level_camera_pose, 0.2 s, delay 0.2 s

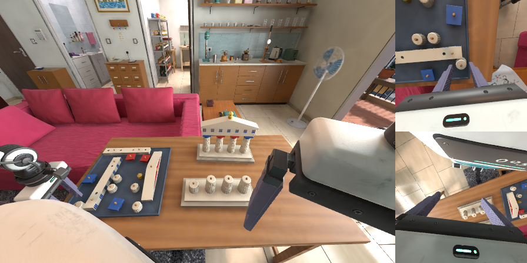R 138 219 41, 0 100 0, -87 0 49, 128. L -477 522 232, 0 100 0, 10 0 -100, 50. Base. Camera 593, 0 61 79, 100 0 0
R535555260500600500413500549128 L381631308500600500510500400050 B500500500

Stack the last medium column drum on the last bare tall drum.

L381638308500600500508500400050
